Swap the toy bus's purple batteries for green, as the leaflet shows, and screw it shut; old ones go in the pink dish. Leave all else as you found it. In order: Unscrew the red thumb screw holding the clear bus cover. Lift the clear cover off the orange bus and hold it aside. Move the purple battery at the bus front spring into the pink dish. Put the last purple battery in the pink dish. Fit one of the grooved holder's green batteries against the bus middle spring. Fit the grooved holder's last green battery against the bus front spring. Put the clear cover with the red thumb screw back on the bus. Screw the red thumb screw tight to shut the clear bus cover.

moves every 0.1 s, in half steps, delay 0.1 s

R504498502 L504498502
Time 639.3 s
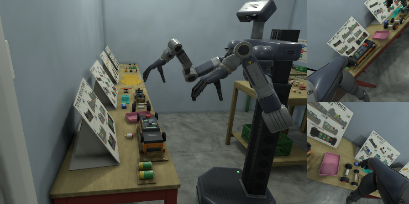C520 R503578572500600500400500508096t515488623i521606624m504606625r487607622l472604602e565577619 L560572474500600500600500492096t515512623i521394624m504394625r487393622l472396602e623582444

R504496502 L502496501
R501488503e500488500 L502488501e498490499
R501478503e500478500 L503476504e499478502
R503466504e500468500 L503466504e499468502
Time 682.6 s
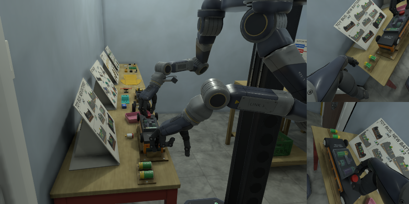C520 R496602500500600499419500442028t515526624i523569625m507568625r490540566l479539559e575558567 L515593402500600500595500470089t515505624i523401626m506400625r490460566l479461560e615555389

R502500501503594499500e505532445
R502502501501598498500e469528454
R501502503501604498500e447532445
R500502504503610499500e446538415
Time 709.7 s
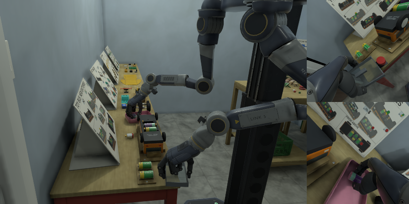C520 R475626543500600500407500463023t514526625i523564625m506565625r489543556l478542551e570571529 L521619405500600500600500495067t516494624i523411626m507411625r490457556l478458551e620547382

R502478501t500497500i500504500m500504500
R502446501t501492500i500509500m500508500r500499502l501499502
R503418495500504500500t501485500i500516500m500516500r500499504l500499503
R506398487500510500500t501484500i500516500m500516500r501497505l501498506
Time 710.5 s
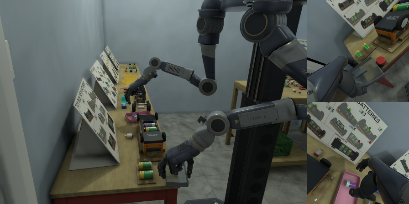C520 R480597531504600500400504496063t515507625i523585625m506586625r490541564l478540557e575571519 L521619405500600500600500495067t516494624i523411626m507411625r490457556l478458551e620547382

R531486409499576493500r500500502e533490451
R531494415498568495500l501500501e516494481
R528498425498564495500r500500501e498498495
R530500426496564494500e493494461
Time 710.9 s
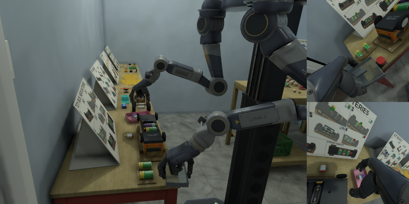C520 R486595512507600496412508547063t515508625i523585625m506586625r490541565l479540559e579569512 L522619405500600500600500495067t516494624i523411626m507411625r490457556l478458551e620547382

R529498427496566494500l500499501
R529496418495568496500
R532496407495574497500
R535504406495576497500
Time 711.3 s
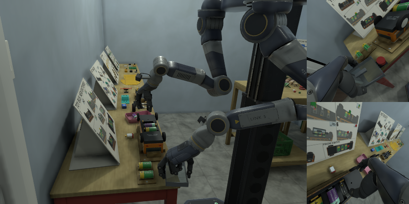C520 R493595494507599489448513584063t515508625i523586625m506586625r490540566l478539559e578562490 L521619405500600500600500495067t516494624i523411626m507411625r490457556l478458551e620547382

R532516416495570497500
R525530436494554499500
R515540465496532500500
R509542487498514499500
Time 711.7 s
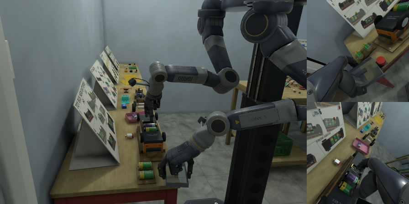C520 R498600479502599484484516597063t515508625i523586625m506586625r490540566l478539559e578554478 L521619405500600500600500495067t516494624i523411626m507411625r490457556l478458551e620547382

R504534495
R504524493
R504512482
R503504475
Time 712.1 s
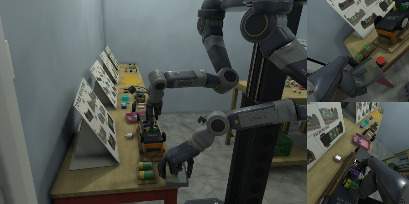C520 R498606476502599484488516598064t515508625i523586625m506586625r490540566l478539559e577553477 L521619405500600500600500495067t516494624i523411626m507411625r490457556l478458551e620547382

R504500478
R504500478
R504502478i501494501m500494501
R504502478i500491501m500491501
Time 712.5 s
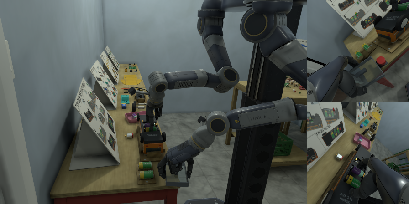C520 R499606474502599485488515598071t515508625i524593625m506594625r490540566l478539559e577552476 L521619405500600500600500495067t516494624i523411626m507411625r490457556l478458551e620547382

R504500478i500488501m500488500
R504498478i500486501m500485500
R504498478i500484501m500483499
R504498478i500482501m500481499
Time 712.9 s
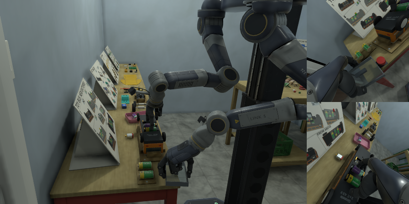C520 R499605473502599486488514598072t514508625i524594625m506595626r490540566l478539559e577552475 L521619406500600500600500495067t516494624i523411626m507411625r490457556l478458551e620547382

R505500476i499481500m500480498
R506500474i499481500m500479498
R505500471i499480499m500479498
R505502471i499481499m500478498
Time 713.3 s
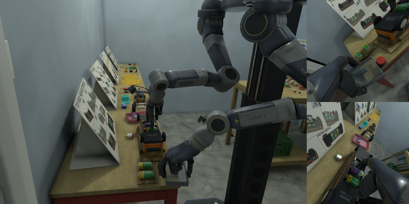C520 R499603473501599487489513598068t514508625i524589625m507592625r490540566l478539559e577551474 L522619406500600500600500495067t516494624i523411626m507411625r490457556l478458551e620547382

R504504469i499482499m500478498
R505506467i499483499m499478497
R504510469
R503510481i499495501m500498501
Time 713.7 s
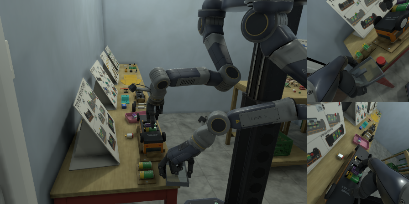C520 R500603468502599485487515598048t515508625i523571624m506570622r490540566l478539559e577550473 L522619405500600500600500495067t516494624i523411626m507411625r490457556l478458551e620547382

R501492494i500510502m500513503
R503486499i500514501m500515503
R504486500i501512500m500511501
R504484500
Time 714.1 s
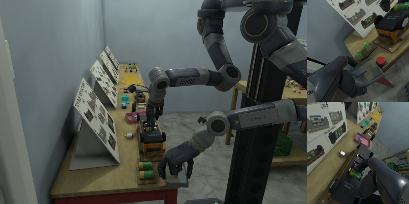C520 R500601466502599483487517598061t515508625i523583625m506584625r490540566l478539559e577549472 L522619405500600500600500495067t516494624i523411626m507411625r490457556l478458551e620547382

R501484503m500502500
R500486509i500501500
R499488515
R500492513
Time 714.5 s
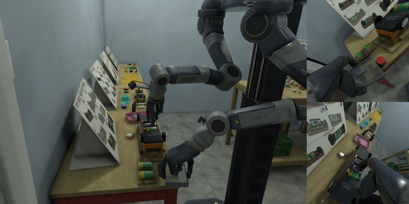C520 R499598467502599483487517598063t515508625i524585625m506586625r490540566l478539559e577548472 L521619405500600500600500495067t516494624i523411626m507411625r490457556l478458551e620547382

hold
R503498504
hold
hold
R499506520494500499500t500508500i500491500m500492500
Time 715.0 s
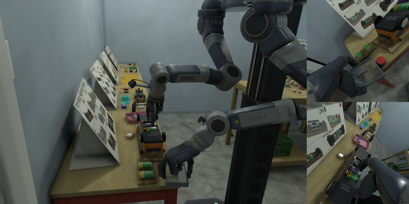C520 R499597468502599483487517598063t515508625i524586625m506586625r490540566l478539559e577548472 L521619405500600500600500495067t516494624i523411626m507411625r490457556l478458551e620547382

R497512534487500498500t500511500i500488500m500488500
R498512537487500500500t500511500i500488500m500488500
R498510532489500499500t500503500i500495500m500495500
R498512528489500499500t500503500i500497500m500497500
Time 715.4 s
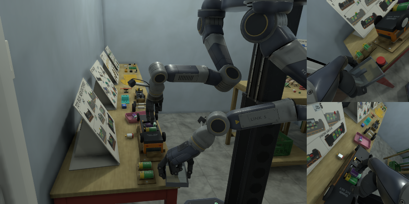C520 R499600474503597476487525596041t515518625i524573625m506574625r490540566l478539559e578551474 L521619405500600500600500495067t516494624i523411626m507411625r490457556l478458551e620547382

R499516524487500498500t500499500i500499500
R500520518489500499500t501505499i499497500m500496499r500500499l501500499
R500522513491500500500t500503500i499500500m500499500r500500501l501500500
R501522507i500501500m500501500
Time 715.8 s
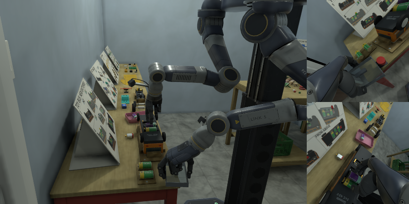C520 R498603478504595469488532594038t515519625i524572625m506572625r490540566l479539559e578552476 L521619405500600500600500495067t516494624i523411626m507411625r490457556l478458551e620547382

R502520501498500499500i501501500r500500501
R503512495m500501500
R504504493
Re502504505
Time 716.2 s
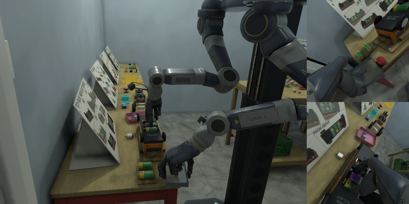C520 R498607477505594466488534593036t515522625i524572625m506572625r490540566l479539559e578553477 L521619405500600500600500495067t516494624i523411626m507411625r490457556l478458551e620547382

hold
R501500503
hold
Rt500505500i500496500m500496500
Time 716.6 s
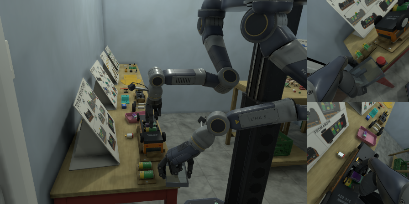C520 R498607477505594466488534593036t515522625i524572625m506572625r490540566l479539559e578553477 L522619405500600500600500495067t516494624i523411626m507411625r490457556l478458551e620547382

R502500505497500501500t500506500i500495500m500495500
R500500509494500499500t500506500i500495500m500495500
Rt500507499i500495500m500495500
R502500505t500507499i499494500m501500500
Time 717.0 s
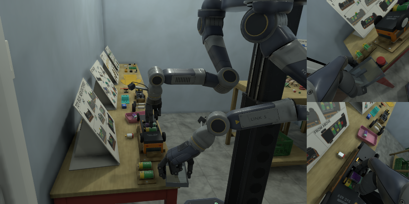C520 R498607478505593464488537592027t514525625i524567626m506567625r490540566l479539559e578553477 L522619405500600500600500495067t516494624i523411626m507411625r490457556l478458551e620547382

Rt501503499i499499500m500499500
R503502504t501507498i499498499m500498499r500500499
Rt501511497i499496498m500495498r500500497l500500498
Rt501513497i500495498m500495498l500500497 Lt502452488i499525498m499525496
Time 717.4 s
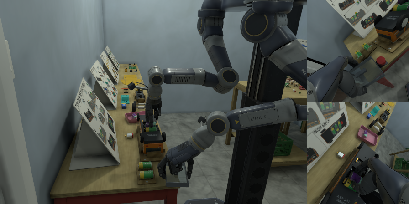C520 R498607478505593464488537592024t515526624i523565625m506566625r490540566l479539559e578553477 L521619405500600500600500495067t516494624i523411626m507411625r490457556l478458551e620547382

Rt501513497r500500497
Rt501514497i500495499m499496499r500500497l501500497
Rt501515496i499495499m499495498r500500497
R501500503t502516496i499494499m500494498r500500497l501501498
